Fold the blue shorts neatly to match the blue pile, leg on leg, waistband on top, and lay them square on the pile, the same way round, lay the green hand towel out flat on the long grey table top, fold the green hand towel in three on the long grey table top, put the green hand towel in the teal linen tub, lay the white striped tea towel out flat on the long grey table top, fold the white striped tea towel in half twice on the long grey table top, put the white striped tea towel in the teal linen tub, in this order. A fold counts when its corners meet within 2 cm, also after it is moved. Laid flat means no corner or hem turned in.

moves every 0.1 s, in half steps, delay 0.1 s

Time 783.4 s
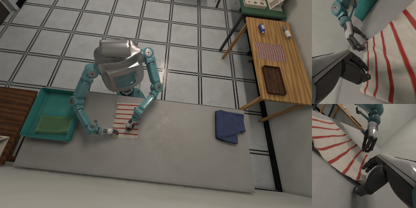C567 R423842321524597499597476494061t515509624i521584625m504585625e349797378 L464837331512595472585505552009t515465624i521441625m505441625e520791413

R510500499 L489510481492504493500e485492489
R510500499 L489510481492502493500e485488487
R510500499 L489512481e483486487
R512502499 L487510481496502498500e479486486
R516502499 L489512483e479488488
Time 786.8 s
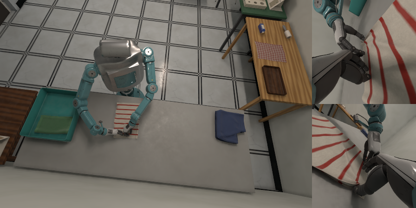C567 R433843320524597499597476494060t515509624i521584625m504585625e356799375 L459844319517592464588503548009t515465624i521441625m505441625e509783406

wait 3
L500502500
L500504500
L502506500
L504506498
L506504498i500500501
L508504499
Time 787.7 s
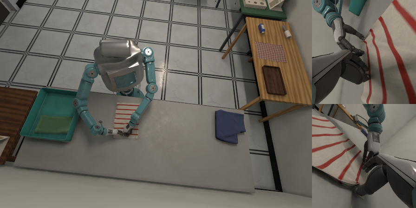C567 R433843320524597499597476494060t515509624i521584625m504585625e356799375 L460845319517592464588503548009t515465624i521441625m505441625e509783406

L508506499
L508506499
L510504499
L510504499
L508504499
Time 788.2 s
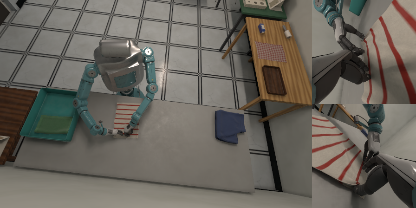C567 R433843320524597499597476494060t515509624i521584625m504585625e356799375 L461845319517592464588503548009t515466625i521441626m505441625e510783406

L508504501i500499500
L508504501
L508504499
L508504499
L508504499i500500499
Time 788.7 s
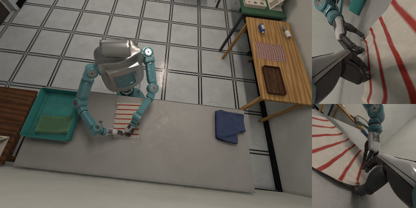C567 R433843320524597499597476494060t515509624i521584625m504585625e356799375 L463845319517592464588503548010t515466625i521440626m505441625e511784407

Rt500499500 Li500501499
hold
L504502500
hold
hold
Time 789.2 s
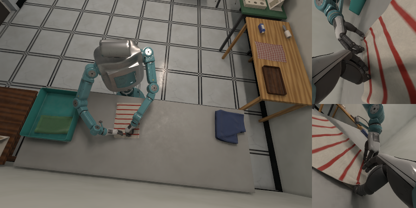C567 R433843320524597499597476494060t515510624i521584625m504585625e356799375 L464845319517592464588503548010t515466625i521440625m505441625e511784407

Li500502500
hold
L504502498
L506504498
R500506502 L506504500i500501500
Rt500499501 L506502500
L506502500
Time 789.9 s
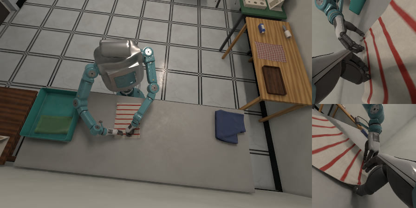C567 R433843320524597499597476494060t515510624i521584625m504585625e356799375 L465845319517592464588503548009t515466625i521442625m505441625e512784407

L506504498
Rt500498500 L504504498
L506502498i500499501
R500506500 L506502500
L506504500
